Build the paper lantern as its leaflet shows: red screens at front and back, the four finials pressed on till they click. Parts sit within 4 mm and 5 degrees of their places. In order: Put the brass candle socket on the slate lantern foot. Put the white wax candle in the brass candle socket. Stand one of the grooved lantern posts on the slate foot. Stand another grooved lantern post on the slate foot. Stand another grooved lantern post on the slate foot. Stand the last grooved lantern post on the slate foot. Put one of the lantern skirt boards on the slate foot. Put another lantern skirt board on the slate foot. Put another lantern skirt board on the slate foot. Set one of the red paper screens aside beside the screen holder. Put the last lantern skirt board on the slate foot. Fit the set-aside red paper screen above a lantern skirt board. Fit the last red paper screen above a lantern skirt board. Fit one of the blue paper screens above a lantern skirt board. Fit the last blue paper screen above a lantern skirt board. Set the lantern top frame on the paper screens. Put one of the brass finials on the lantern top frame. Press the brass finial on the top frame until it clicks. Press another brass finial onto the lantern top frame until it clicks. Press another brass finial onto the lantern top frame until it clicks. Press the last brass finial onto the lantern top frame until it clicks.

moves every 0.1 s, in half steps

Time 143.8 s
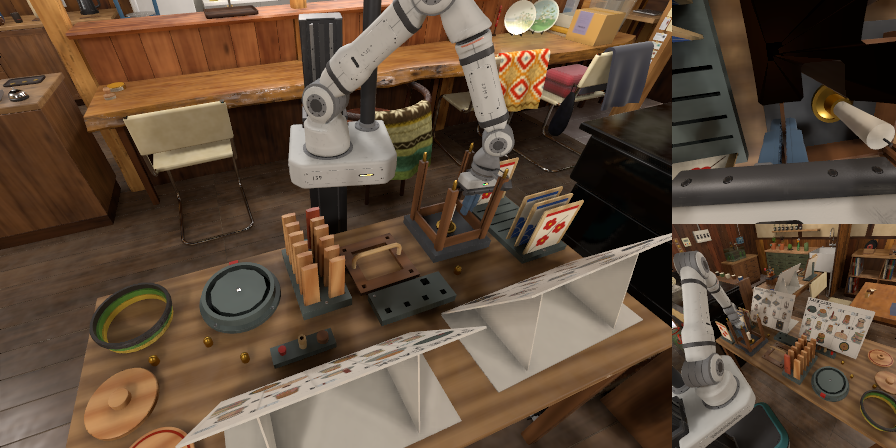C542 R595658434488599496406487468005e557522460

R498506499
hold
hold
R500500500499500502511
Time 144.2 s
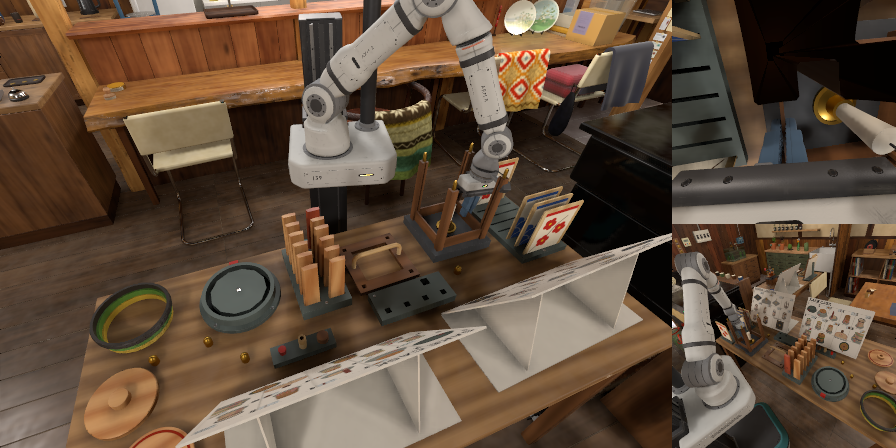C542 R595659434488599496406487468005e558523459

hold
hold
R500498500
hold
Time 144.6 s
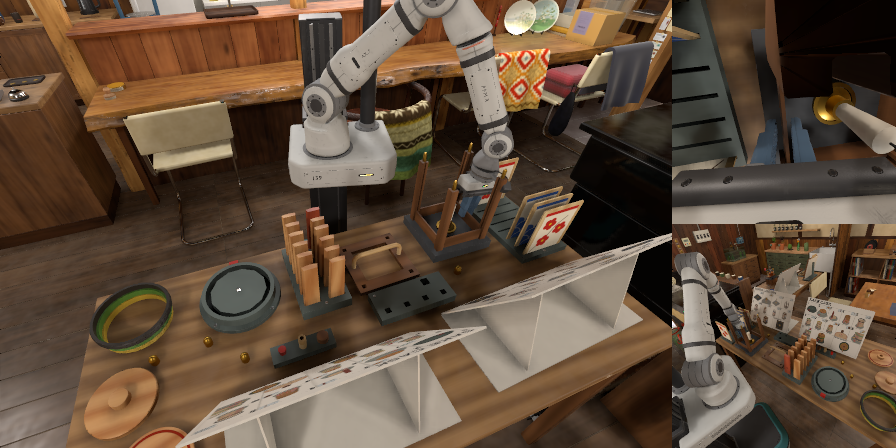C542 R595659434487599496406486468016e558523459

hold
hold
hold
hold
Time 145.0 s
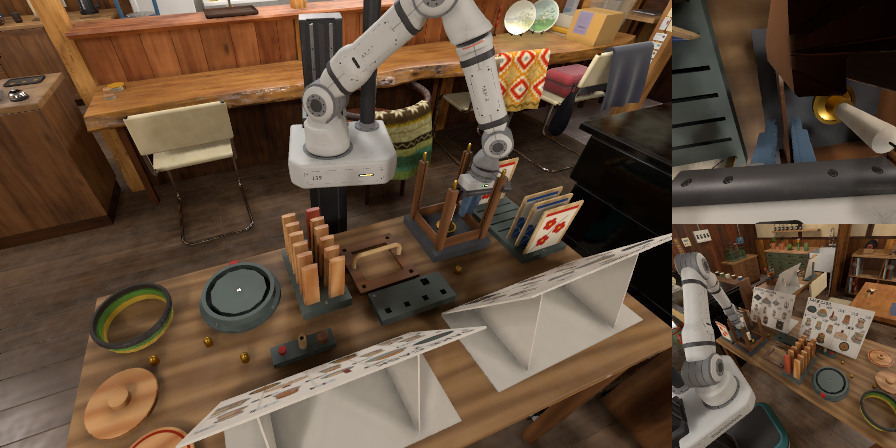C542 R595659434487599496406486468016e558523460

hold
hold
hold
R500472500
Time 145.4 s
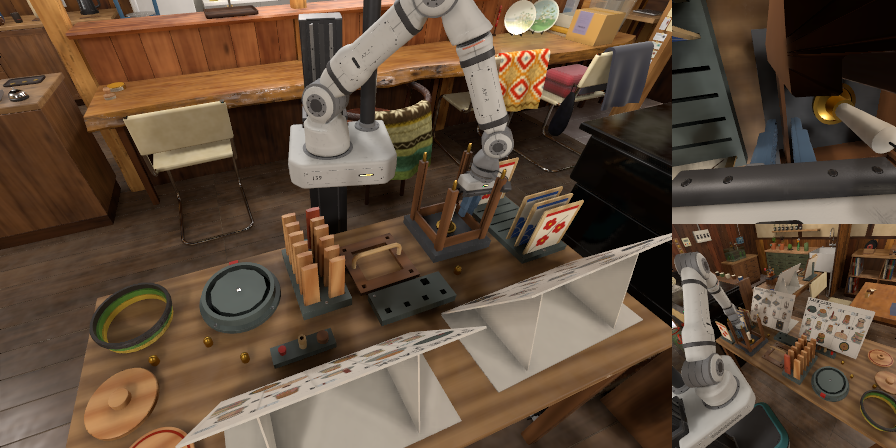C542 R595658434487599496406486468016e558523460

R500442500
R499418502501500498500
R500412500502500497500
R501408498504500489500
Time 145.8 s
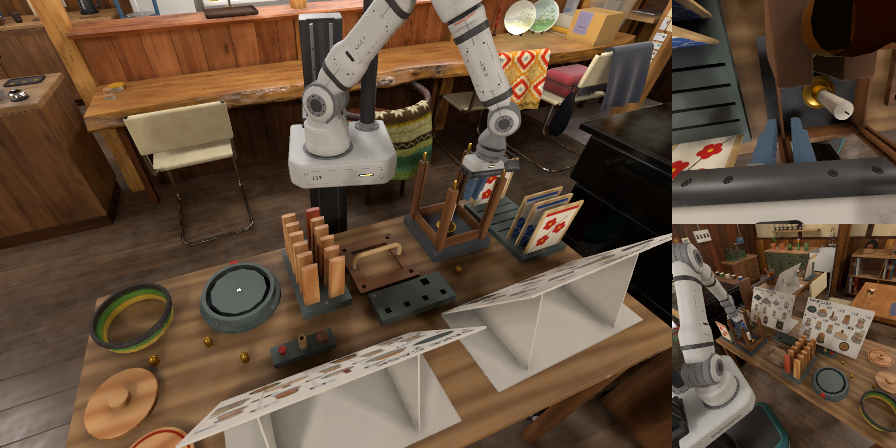C542 R595641434489599497406489468016e549514464

R500408500507500481500
R499410502506500485500
R500412500502500492500
R503410499
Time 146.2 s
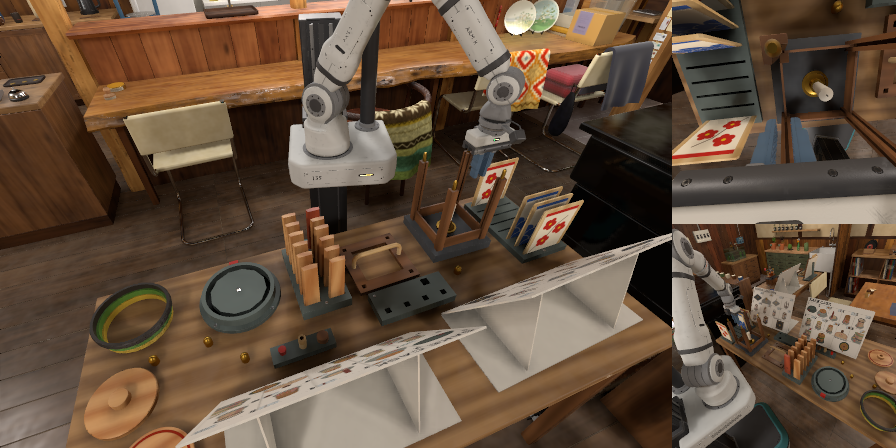C542 R595622434499600500405499468016e535504468

R502408501500496500500
R513428513502474501500
R529458526502450501500
R541482536500438500500
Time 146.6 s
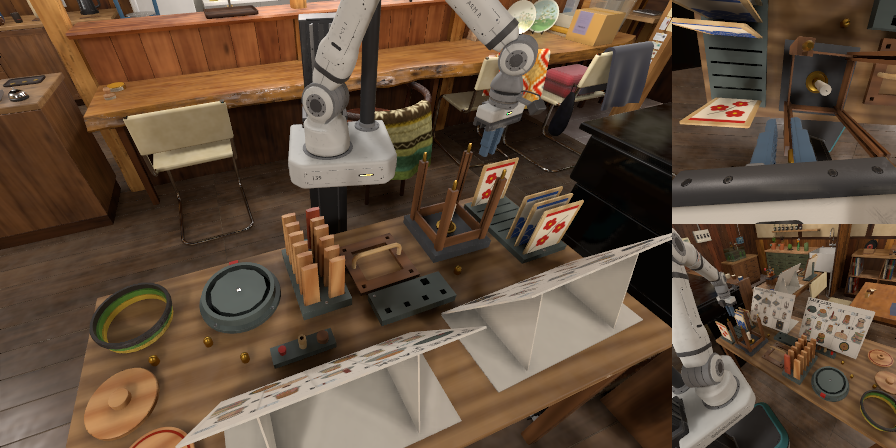C542 R599609438499600500416499446016e529501473

R545494541500434500500
R546500544500434500500
R548504545500436500500
R547506542501436498500
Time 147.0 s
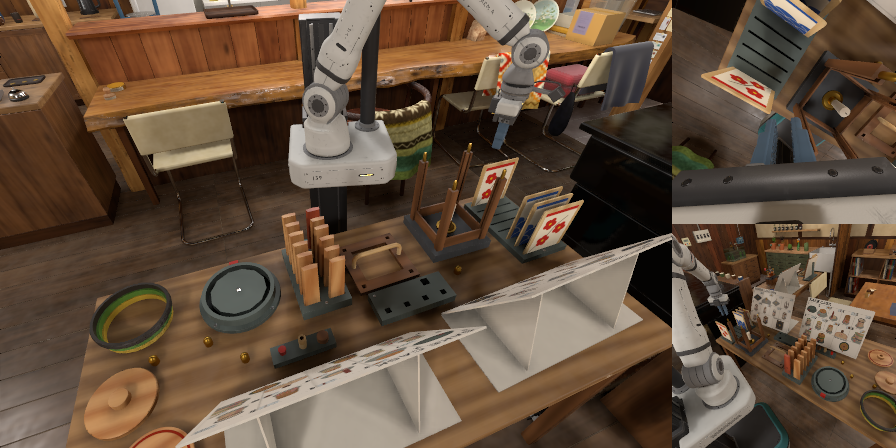C542 R607609446499600499446499416016e535502476

R545510541501436498500
R545514541501436498500
R544520540500436500500
R538530537500436500500
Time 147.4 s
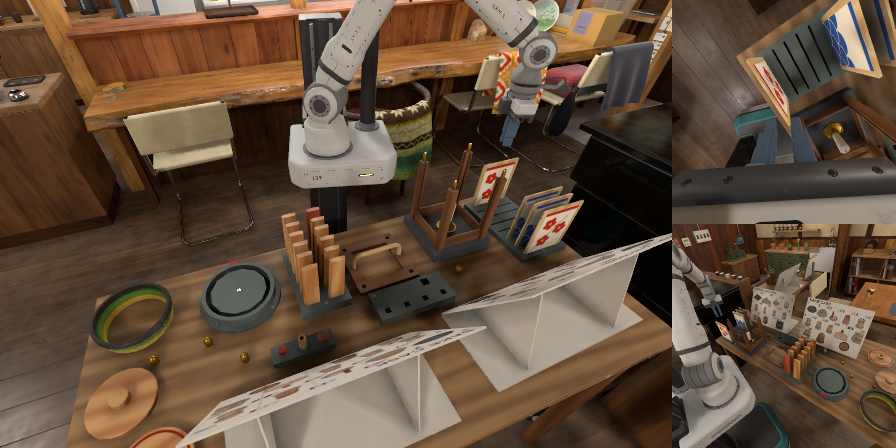C542 R618613456499600499497499400016e541506478

R533540531501436498500
R523546521501444498500
R512544512500456500500
R504528505500474500500
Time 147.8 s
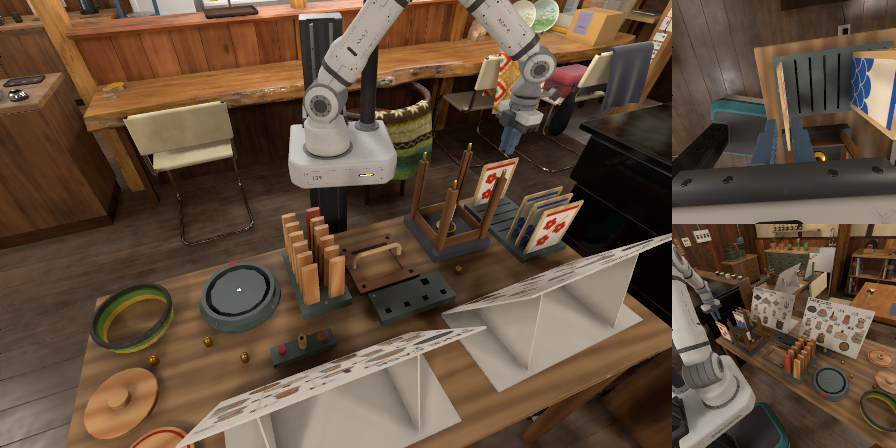C542 R622622459499600500533500406016e549510478

R500510500
hold
hold
R500516500
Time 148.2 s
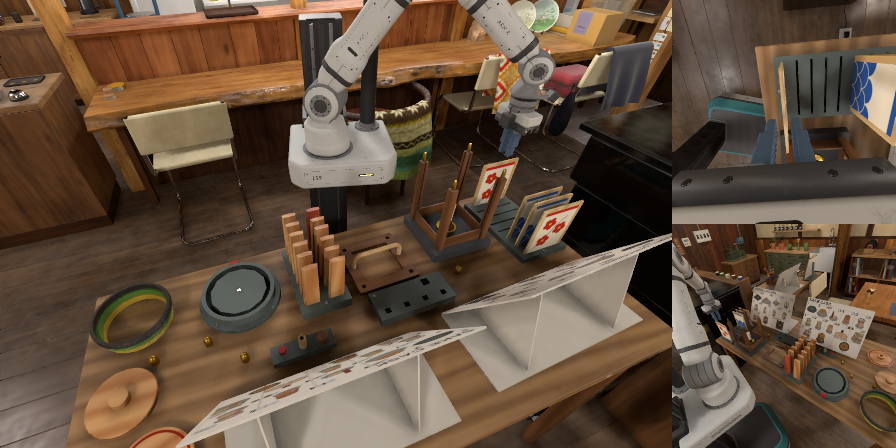C542 R622622459500600500535500406016e549510478

R498532499
R498544499
R501546498
R500542500
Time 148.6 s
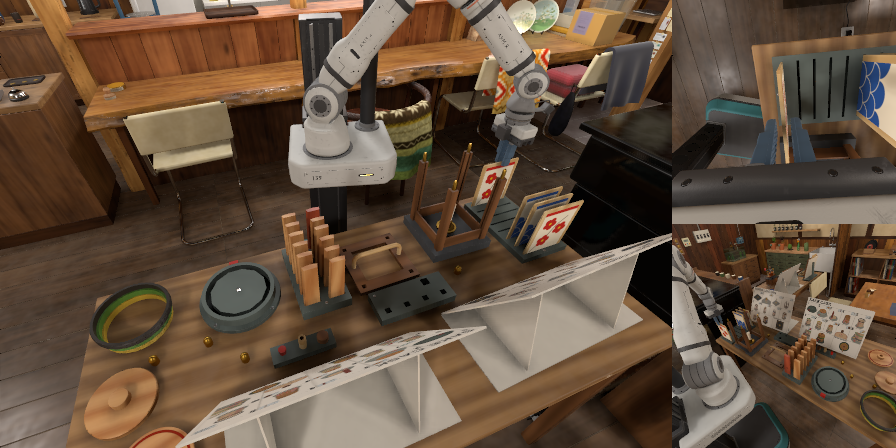C542 R622632459499600500535500406016e553513477

R500534500
R500520500
hold
hold
hold
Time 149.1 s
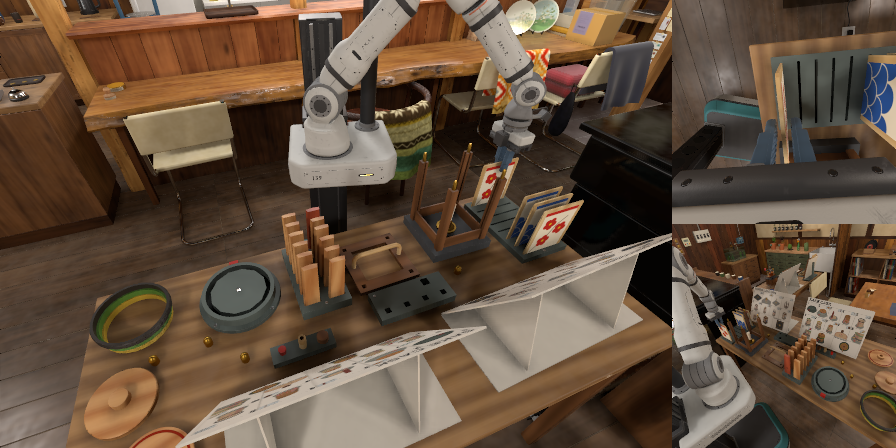C542 R622635459500600500535500406016e555515476

hold
R500500500500500500484
hold
hold
hold
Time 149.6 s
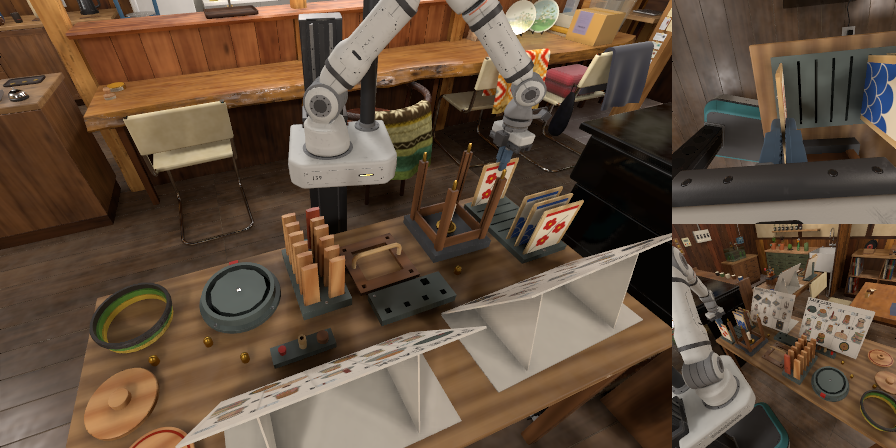C542 R622635459500600500535500406004e555515476

hold
hold
R498496499
R498476499
R499450502
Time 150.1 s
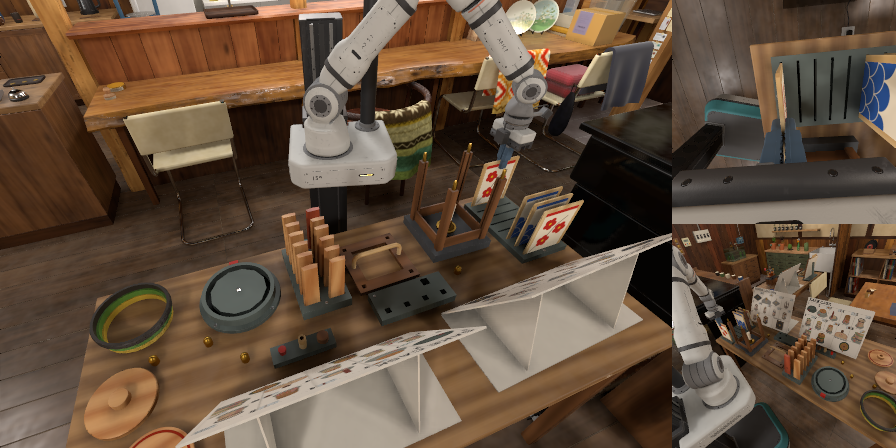C542 R622632459500600500535500406003e554514476

R499418502
R498392499
R495372497
R490364497
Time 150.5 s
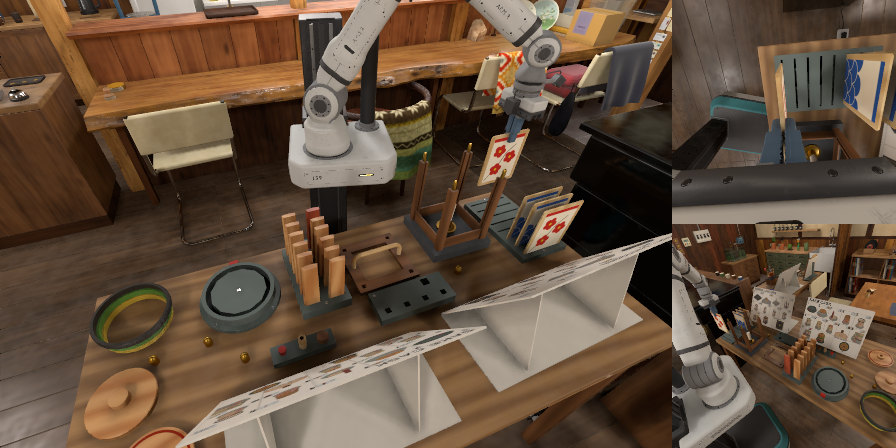C542 R622612459500600500535500406003e544507479

R484362495
R476364493500500500500
R465370488
R454380484
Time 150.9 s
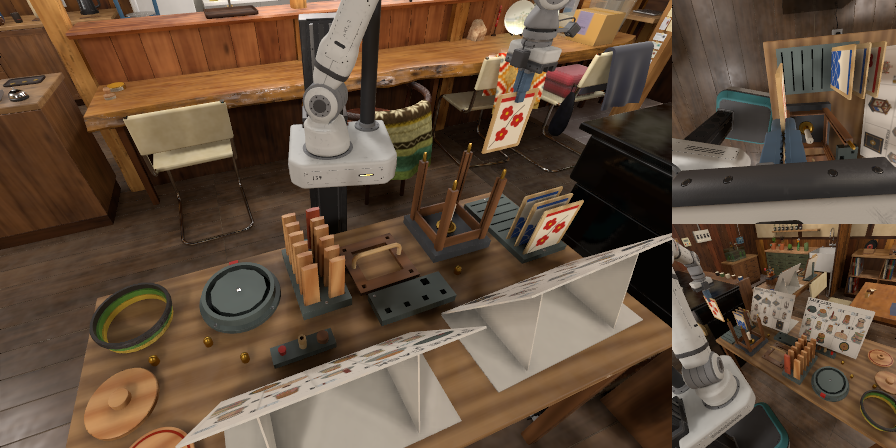C542 R615580457500600500535500406003e531500481

R442408480
R431440475
R415470470
R399490466
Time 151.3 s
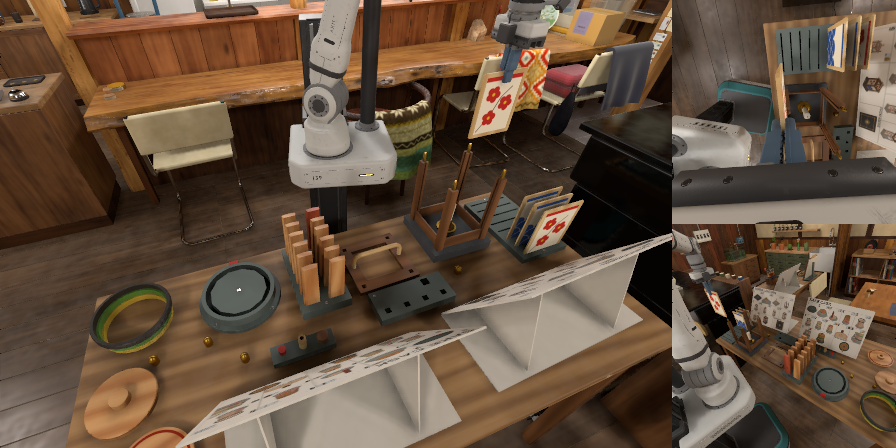C542 R599569451500600500535500406003e516495484

R388498461
R388500461
R409502469
R436504478
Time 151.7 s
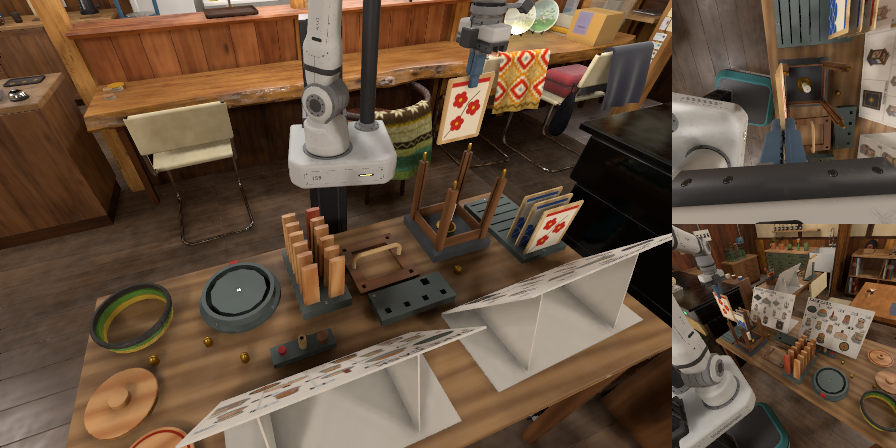C542 R578569444501600500535500406003e500492488

R466506487
R485508494
hold
hold
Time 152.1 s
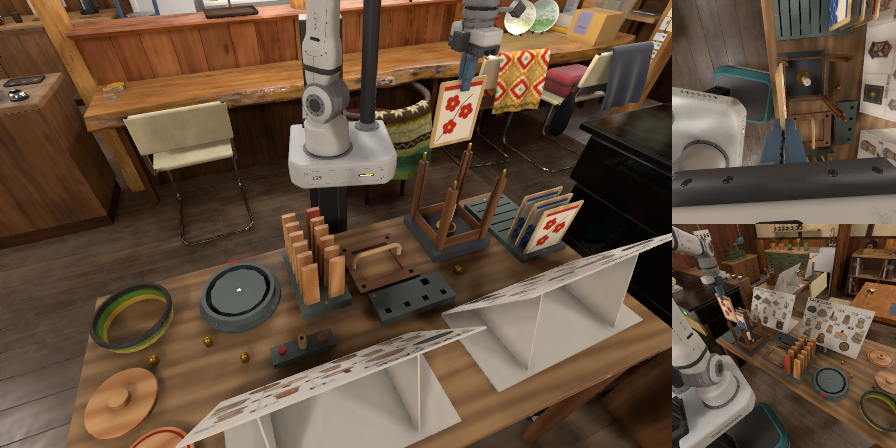C542 R575570443500600500535500406003e497492489

R500500500
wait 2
R496504495500504500500
R493512491500506500500
R495524492
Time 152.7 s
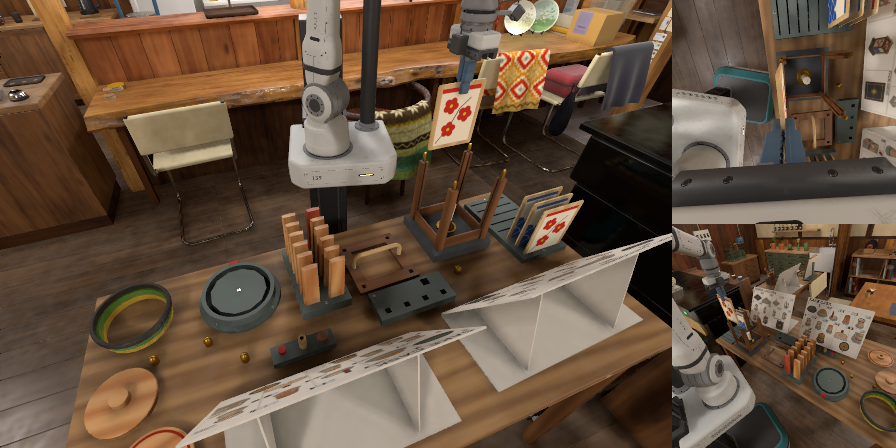C542 R574572442500600500532500405003e498492489

R499532497
R500530500
R500522500
R499518502
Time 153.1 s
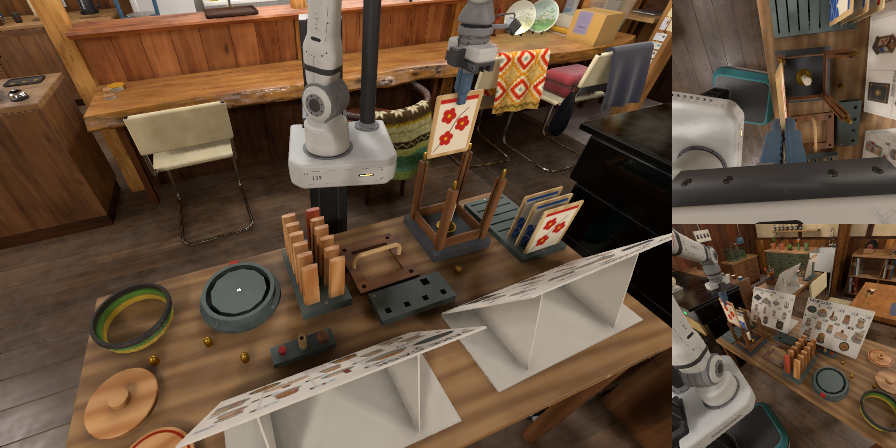C542 R574578442500600500532500405003e499492488

R500516500
R502510501
R500502500
hold
hold
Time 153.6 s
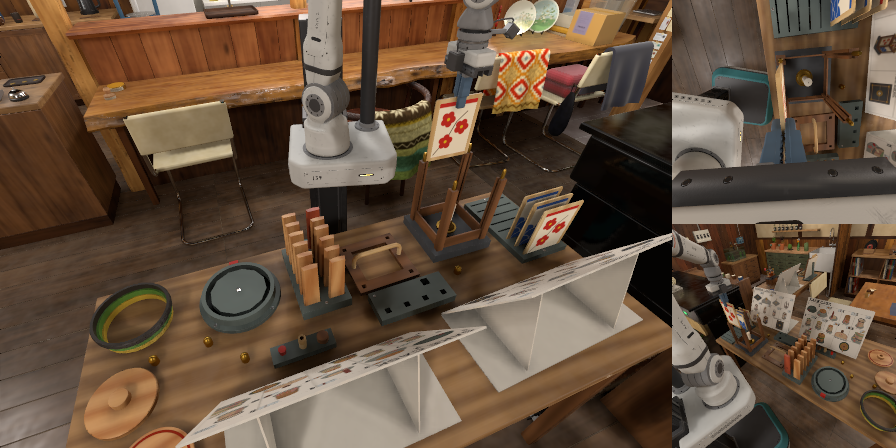C542 R574580442500600500532500405003e499492488

R500526500
R500554500
R500578500
R500590500
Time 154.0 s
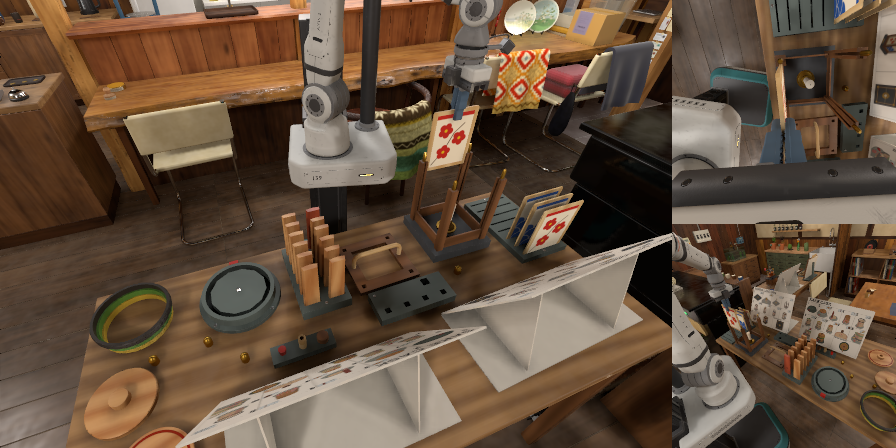C542 R574590442500600500532500405003e503493486

R500598500
R500598500
R500592500
R500580500
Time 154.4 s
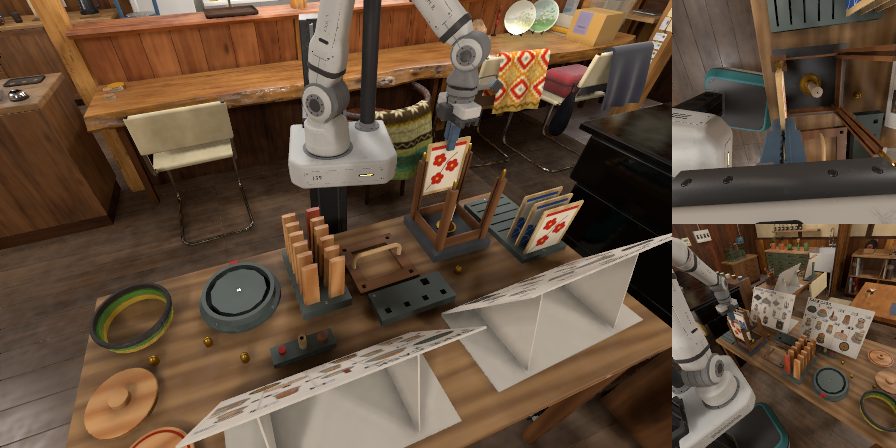C542 R574610442500600500532500405003e512495480

R500560500
R500540500
R499520502
hold
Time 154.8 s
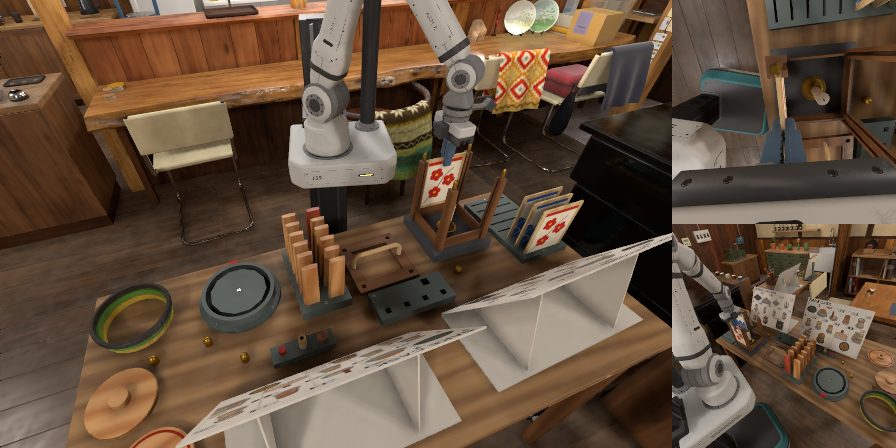C542 R574620442500600500532500405003e518496477

hold
hold
R501498498500502500513
hold
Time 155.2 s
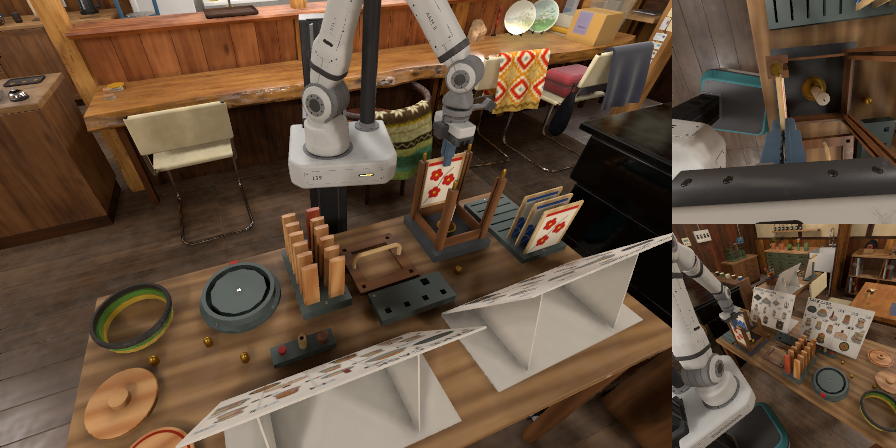C542 R574620442500600500532500405004e518496477

R500498500500500500500
hold
hold
hold
hold
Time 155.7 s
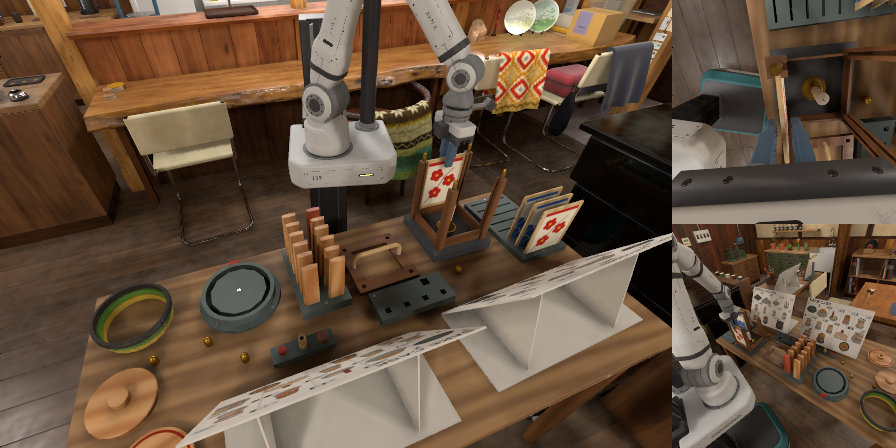C542 R574620442500600500532500405016e518496477

R500476500
R501452498
R513446494
R531458483
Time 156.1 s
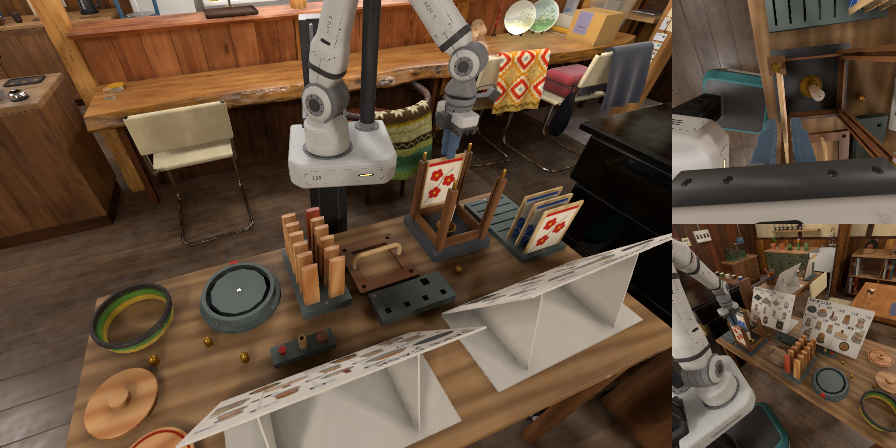C542 R575612442500600500532500405016e514495479

R564476466
R590490454500498500500
R607498445
R613500439500498500500
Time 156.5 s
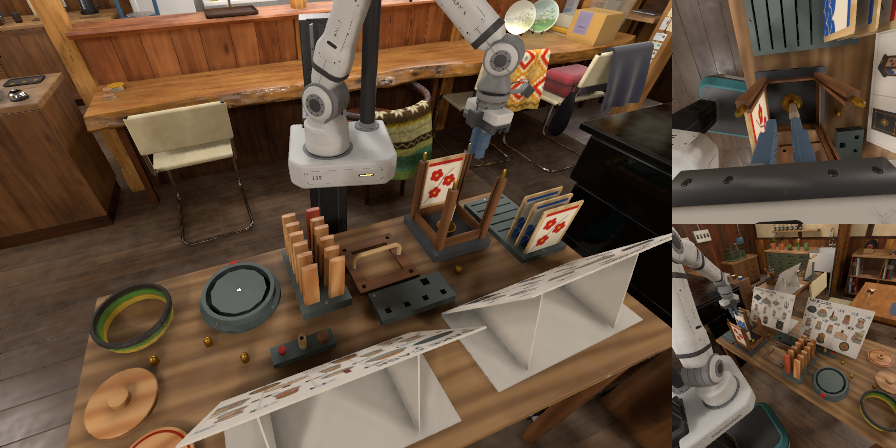C542 R592609433500600500533500406016e526500472

R616502439
R616504439
R616508439
R615512440498498499500
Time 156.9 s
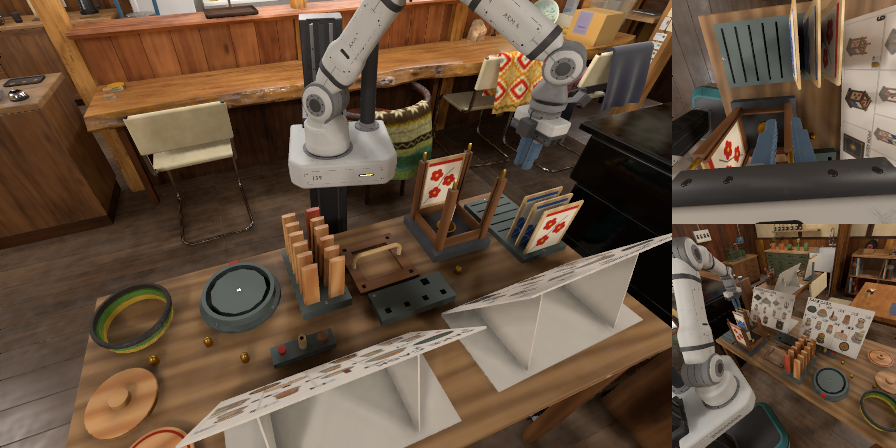C542 R617609420499600500533501406016e545512462

R611526443
R601540448499498497500
R577554460
R551562472
